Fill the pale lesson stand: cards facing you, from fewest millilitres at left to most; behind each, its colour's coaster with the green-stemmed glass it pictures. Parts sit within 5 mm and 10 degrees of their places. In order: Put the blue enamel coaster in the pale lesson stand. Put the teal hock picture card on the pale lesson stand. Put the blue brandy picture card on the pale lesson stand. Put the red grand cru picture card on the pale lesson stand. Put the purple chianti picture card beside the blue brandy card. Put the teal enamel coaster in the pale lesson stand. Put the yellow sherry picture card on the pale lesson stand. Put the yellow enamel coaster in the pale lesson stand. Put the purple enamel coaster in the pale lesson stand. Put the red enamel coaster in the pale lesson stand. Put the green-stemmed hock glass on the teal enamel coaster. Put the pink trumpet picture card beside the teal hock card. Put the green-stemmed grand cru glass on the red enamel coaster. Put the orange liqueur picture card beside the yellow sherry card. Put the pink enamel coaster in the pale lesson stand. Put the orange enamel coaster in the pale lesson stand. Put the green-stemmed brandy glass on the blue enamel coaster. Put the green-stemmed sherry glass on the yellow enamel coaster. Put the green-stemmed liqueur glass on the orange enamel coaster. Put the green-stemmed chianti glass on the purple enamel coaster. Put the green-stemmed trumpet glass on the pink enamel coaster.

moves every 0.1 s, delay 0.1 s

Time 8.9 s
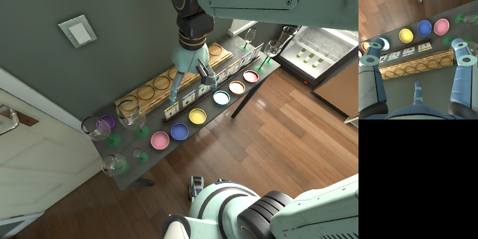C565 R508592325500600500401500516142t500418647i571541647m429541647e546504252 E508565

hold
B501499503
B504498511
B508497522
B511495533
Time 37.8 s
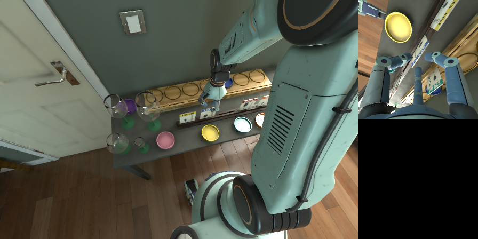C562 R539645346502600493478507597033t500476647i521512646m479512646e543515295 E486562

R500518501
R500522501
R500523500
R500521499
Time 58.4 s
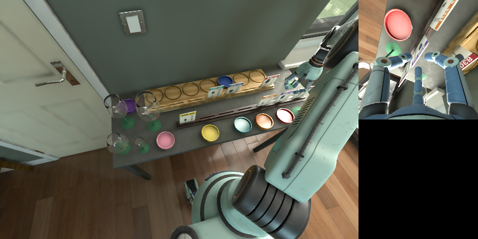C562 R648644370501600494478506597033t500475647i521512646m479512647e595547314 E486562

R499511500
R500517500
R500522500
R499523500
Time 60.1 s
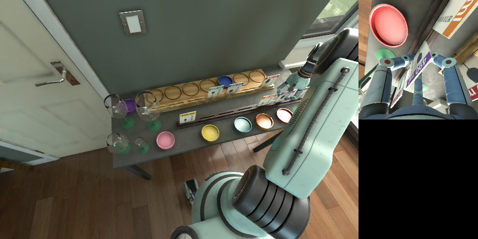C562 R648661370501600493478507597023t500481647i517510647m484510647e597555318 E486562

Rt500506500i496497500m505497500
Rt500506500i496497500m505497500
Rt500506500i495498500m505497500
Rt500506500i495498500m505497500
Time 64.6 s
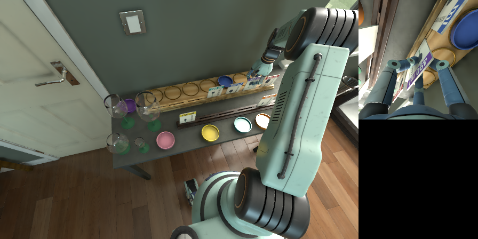C562 R607656391500600499479501598000t500493646i506505644m496505644e576548324 E486562

R500506500
R500506500
R500505500
R500504500
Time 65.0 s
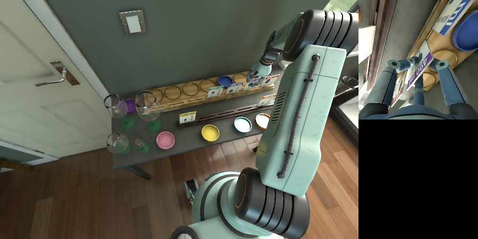C562 R607658391500600499479501598000t500493646i506505644m496505644e576549325 E486562

R500503500
hold
hold
R500500500t500517489i481488485m520487484
Rt500500499i499500500m501500500
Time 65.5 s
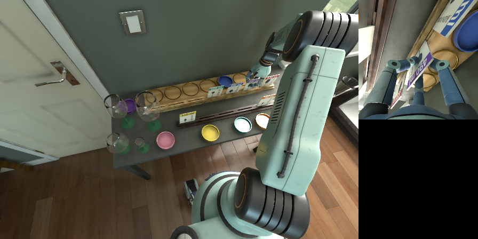C562 R607659391500600499479501598000t500493646i506505644m496505644e576550325 E486562

Rt500498500i502501500m498501500
R500500500t500497500i503502500m497502500
Rt500490500i509504500m491504500
R500498500t500475500i520510501m480510501
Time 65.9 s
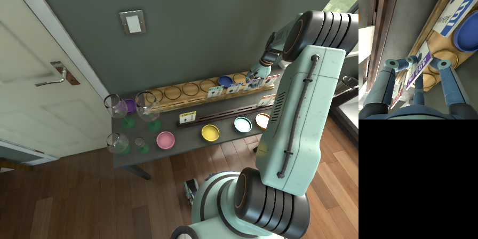C562 R607659391500600499479501598006t500489646i509507645m493507645e576550325 E486562

R500493500t500467500i529515502m470515502
R500487500t500465500i534519501m465518501
R500477499t500473500i527515500m472515500
R499467498
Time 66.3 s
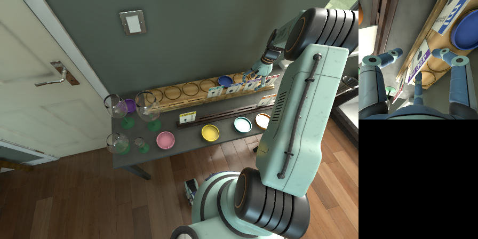C562 R607653391500600499479501598089t500446647i545526647m456526647e575546323 E486562

R497459494
R495456490
R492467484m498501500
R490482478m499500500
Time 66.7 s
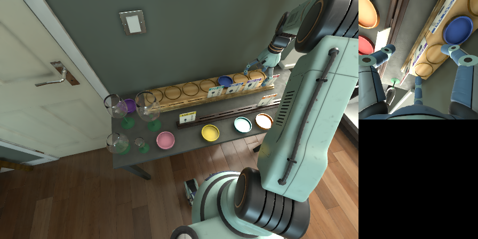C562 R605637388500600499479501598104t500440647i552530647m449530647e573538318 E486562

R486499471
R484513465
R483520459
R483521455
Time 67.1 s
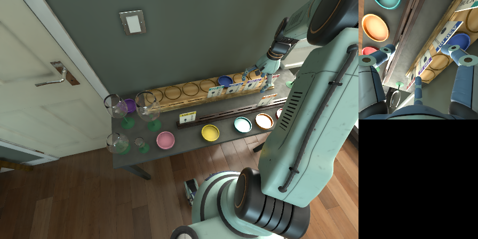C562 R598639374500600499479501598104t500439647i552530646m448530647e569528310 E486562

R485521453
R487520452
R488520452
R489520453
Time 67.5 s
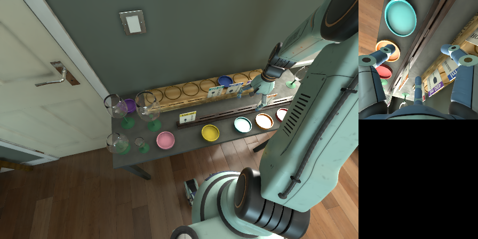C562 R591648353500600499479501598104t500439647i552530646m448530647e565521303 E486562

R490523456
R492525463
R494524475
R497521486
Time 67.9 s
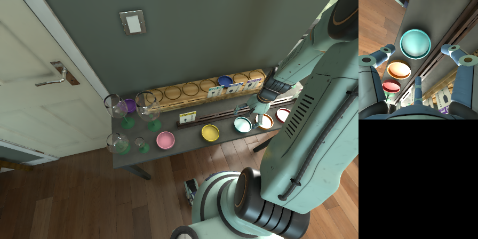C562 R587658336500600499479501598105t500439647i552530646m448530647e565519300 E486562

R499516494
R500512499500499500500
R499509500
R500506500
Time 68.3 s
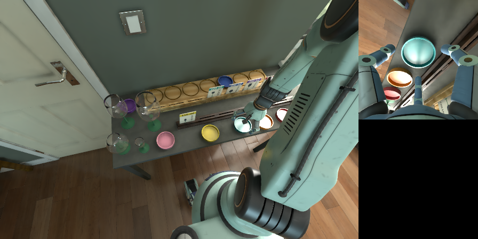C562 R586665333500600499478501598105t500439647i552530646m448530647e567523304 E486562

R500503500
hold
hold
hold
R500505501
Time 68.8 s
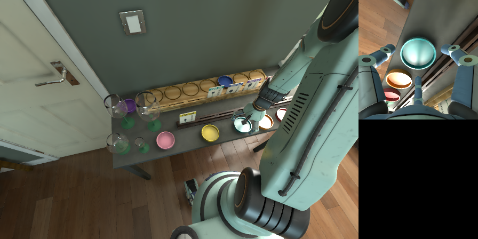C562 R586666334500600499478501598105t500439647i552530646m448530647e567524306 E486562

R501511501
R501513502
R500511501
R500509500
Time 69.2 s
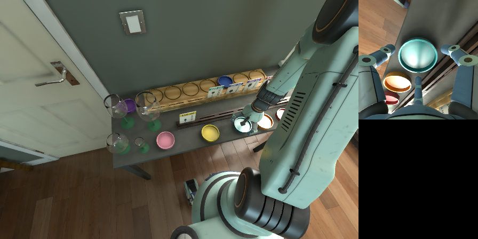C562 R586671334500600499478501598105t500439647i552530646m448530647e569526308 E486562

R500507500
R500504500
hold
R500500500
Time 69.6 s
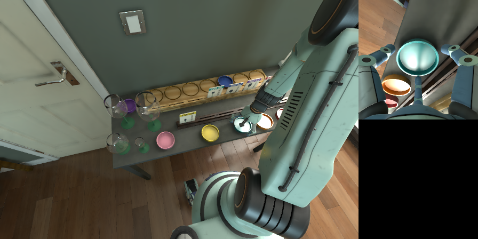C562 R586673334500600499478501598105t500439647i552530646m448530647e570529311 E486562

hold
Rt500507500i495497500m505497500
Rt500513500i489494500m510494500
Ri489494500m510494500
Rt500502500i490494500m510494500
Rt500498500i495497500m505497500
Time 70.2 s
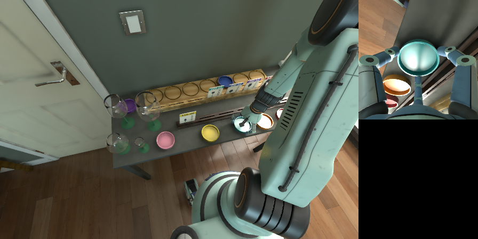C562 R586673334500600499478501598088t500449647i545526647m455526647e570529311 E486562

Rt500506499i486492498m514493498
Rt500516498i478488496m522489496
Rm522489496
R500499500i478489496
R500493500
R500486500
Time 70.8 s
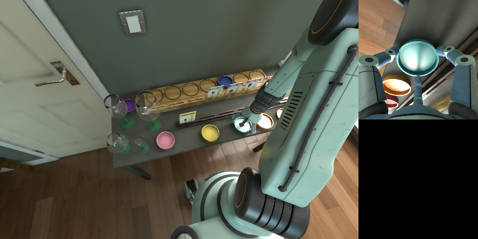C562 R586673334500600499478501598085t500448646i544524646m456524647e570529311 E486562

R498476502
R496467506
R492460514
R487458521
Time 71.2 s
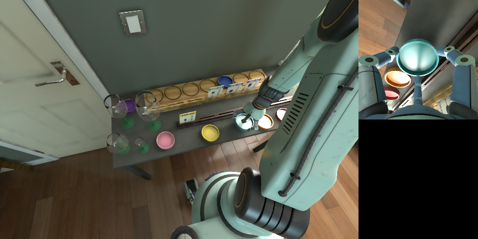C562 R586663335500600499478501598085t500448646i544524646m456524647e566522304 E486562

R482461528
R479466534
R477473538
R475476541
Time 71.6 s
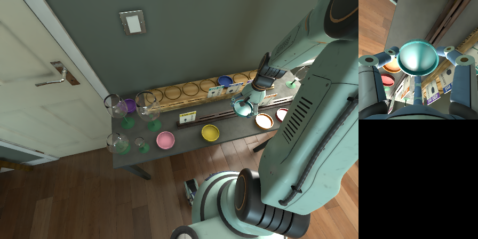C562 R578645349500600499478501598085t500448646i544524646m456524647e557516297 E486562

R474481543
R473484544
R473488544
R472491545
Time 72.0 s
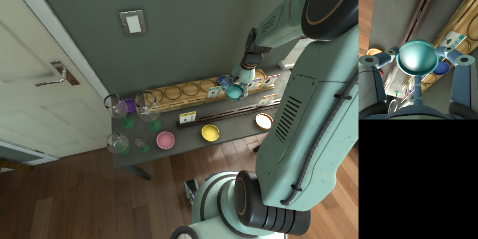C562 R568637366500600499478502598085t500448646i544524646m456524647e554519302 E486562

R473497544
R473503544
R474512542
R475522539
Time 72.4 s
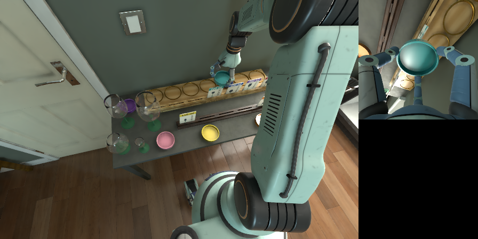C562 R556635385500600498478502598085t500448646i544524646m456524647e550527313 E486562

R480534532
R486542523
R492544513
R496541507
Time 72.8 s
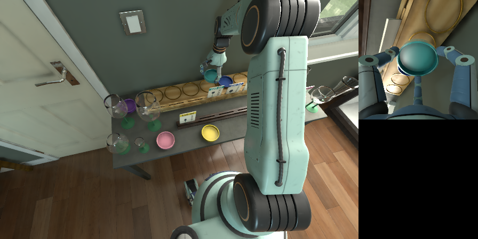C562 R548649400500600498478502598085t500448646i544524646m456524647e547543325 E486562

R499533502
R500522501
R500514500
R500509499
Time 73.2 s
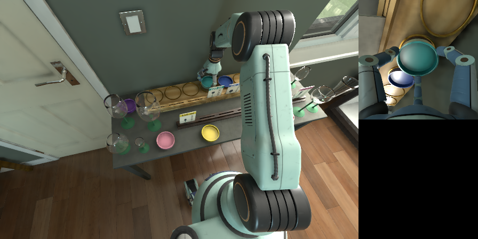C562 R547663402500600499478501598085t500448646i544524646m456524647e546552331 E486562

R500506499
hold
hold
R500500500i479488496m521488496
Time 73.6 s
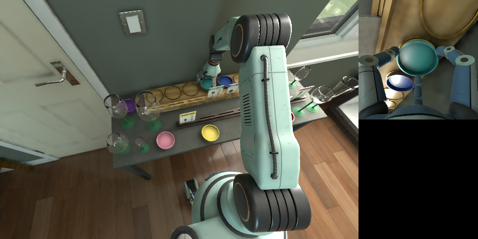C562 R547666402500600499478501598085t500448646i544524646m456524647e546553332 E486562

hold
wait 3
R501501500
R501503500
R500504500
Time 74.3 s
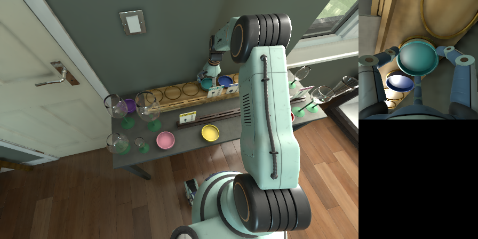C562 R547667402500600499478501598085t500448646i544524646m456524647e546553332 E486562

R500503500
R500503500
R500503500
R500504500
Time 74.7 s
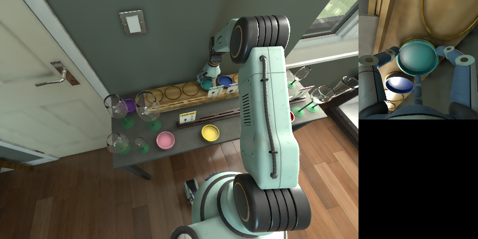C562 R547668402500600499478501598085t500448646i544524646m456524647e546554332 E486562

R500503500
hold
hold
Rt500507500i489494499m511494499
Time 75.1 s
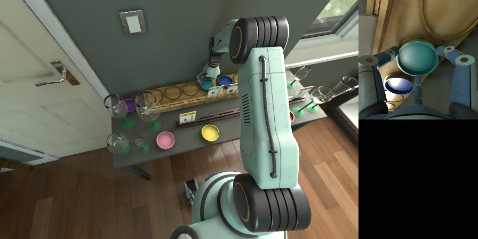C562 R547669402500600499478501598085t500448646i544524646m456524646e546555333 E486562

R500501500t500501500i500500501m500500501
R500500500t500498500i502501500m498501500
Rt500496500i503502500m497502500
Rt500491500i508505500m492505500
R500500500i507505500m493505500
R500496500t500496500m496504500
R500491500i501501500
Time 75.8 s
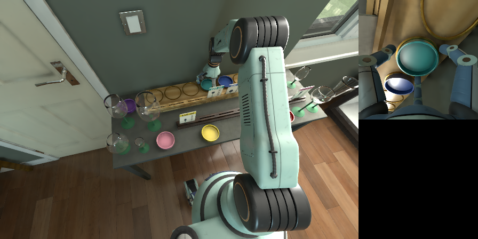C562 R547669402500600499478501598103t500439647i551529647m448528647e546555332 E486562

R500486500t500501500
R500483500
R500488500
hold
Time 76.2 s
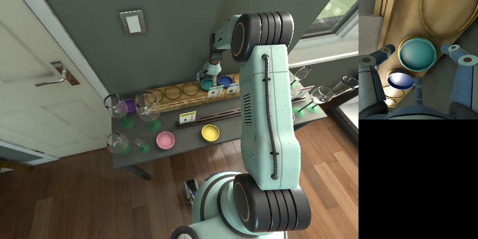C562 R547664402500600499478501598105t500439647i552530647m448530647e546551331 E486562

hold
hold
R500493500t500506500i495498500m504498500
R500486500t500512500i490495500m510495500
R499477498i490495500m510495500
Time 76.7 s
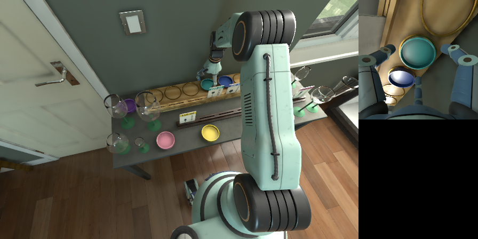C562 R547662402500600499478501598103t500441647i551529647m448530647e546550330 E486562

R498469495t500507500i490494500m510494500
R494461489499500500500t500504500i490494500m510494500
R490457482t500504500i490494500m510494500
R485460474499500499500t500511500i489494500m511494500
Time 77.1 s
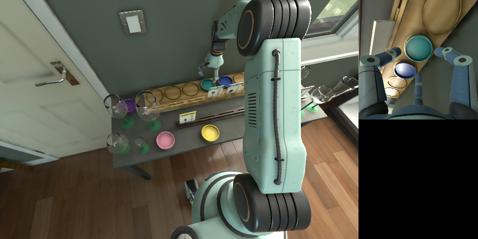C562 R546648399500600499478501598076t500452647i539523647m461523647e546542325 E486562

R482467467t500512500i489494500m511493500
R479476461498500500500t500512500i489493500m511493500
R477485458t500512500i495497500m505497500
R476493456498500500500t500510500i495497499m505497499
